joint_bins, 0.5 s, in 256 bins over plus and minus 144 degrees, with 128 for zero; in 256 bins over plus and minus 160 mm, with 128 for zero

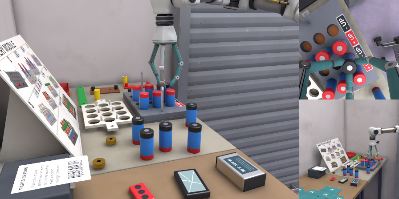R joints 124 61 -113 110 102 -86 -84, 571 -338 86, -1 2 -100, -64 77 2, 25, tips 0 -18 198, 17 9 198, -17 10 199. Torso joints 250. Base. Camera 739 512 320, -13 -94 -31, -99 13 -1

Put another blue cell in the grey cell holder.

127 128 128 128 127 129 128 15 128 129 128 127 128 128 129 127 128 128 128 128 128
